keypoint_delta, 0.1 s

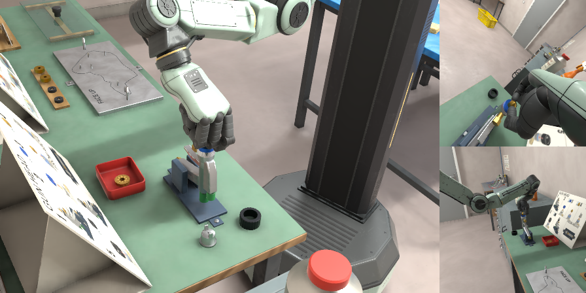R 2 579 781, 0 100 0, 70 0 -71, 6, tips 22 37 128, 24 71 131, 8 53 80, -13 49 72. Base. Camera 747, 3 60 80, 100 -5 0

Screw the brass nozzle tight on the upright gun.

R499500501510500499491500500t500507497i501492496m500500497r500501497 B500500500
